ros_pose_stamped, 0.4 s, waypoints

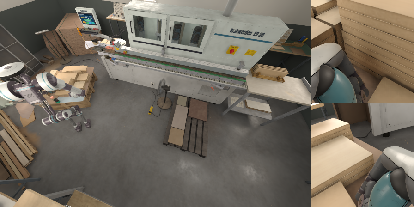R 675 -106 339, 61 27 -74, 38 -92 -2, 0, tips 29 54 100, 26 59 154, 9 55 93. L 844 355 343, 13 -47 -87, -84 -51 15, 0, tips 30 -55 100, 26 -60 154, 9 -55 93. Base. Camera -1366 -1014 2154, 48 -24 -84, -43 -90 1
right_pose: {position: {x: 0.6746, y: -0.1065, z: 0.3393}, orientation: {x: -0.916, y: -0.180, z: -0.350, w: 0.079}}
right_gripper: {position: 0.0000}
right_thumb: {thumb_x: 0.0295, thumb_y: 0.0539, thumb_z: 0.1001}
right_index: {index_x: 0.0259, index_y: 0.0593, index_z: 0.1535}
right_middle: {middle_x: 0.0088, middle_y: 0.0549, middle_z: 0.0933}
left_pose: {position: {x: 0.8436, y: 0.3548, z: 0.3429}, orientation: {x: 0.853, y: -0.458, z: 0.173, w: 0.183}}
left_gripper: {position: 0.0000}
left_thumb: {thumb_x: 0.0301, thumb_y: -0.0548, thumb_z: 0.0996}
left_index: {index_x: 0.0261, index_y: -0.0604, index_z: 0.1539}
left_middle: {middle_x: 0.0089, middle_y: -0.0546, middle_z: 0.0934}
base: {forward: 0.0000, left: 0.0000, turn_left: 0.000}

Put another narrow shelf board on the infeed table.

right_pose: {position: {x: 0.6792, y: -0.0833, z: 0.3382}, orientation: {x: -0.916, y: -0.179, z: -0.351, w: 0.078}}
right_thumb: {thumb_x: 0.0295, thumb_y: 0.0543, thumb_z: 0.0999}
right_index: {index_x: 0.0259, index_y: 0.0596, index_z: 0.1536}
left_pose: {position: {x: 0.8350, y: 0.3337, z: 0.3403}, orientation: {x: 0.853, y: -0.457, z: 0.173, w: 0.181}}
left_thumb: {thumb_x: 0.0296, thumb_y: -0.0545, thumb_z: 0.0997}
left_index: {index_x: 0.0262, index_y: -0.0594, index_z: 0.1542}
base: {forward: -0.0001, left: 0.0000, turn_left: 0.000}
